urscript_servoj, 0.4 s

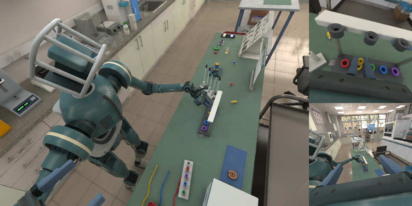R joints -16 83 69 103 -25 76 -40, 308 -331 603, 38 92 -10, 92 -36 15, 110. L joints 17 30 -2 88 -138 52 -15, 604 358 82, 78 -17 -60, -22 -98 -1, 15. Torso joints 478. Base. Camera 512 -354 924, -27 60 -75, 95 28 -12
servoj([-0.2710, 1.4500, 1.2032, 1.8038, -0.4315, 1.3205, -0.6902]) # right
rq_move(0) # right
servoj([0.2951, 0.5294, -0.0332, 1.5311, -2.4059, 0.9136, -0.2622]) # left
rq_move(220) # left
set_torso([0.478])
set_base([0.000, 0.000, 0.0000])

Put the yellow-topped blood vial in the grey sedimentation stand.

servoj([0.3061, 0.5108, -0.0483, 1.4778, -2.4000, 0.8721, -0.2871]) # left
rq_move(233) # left
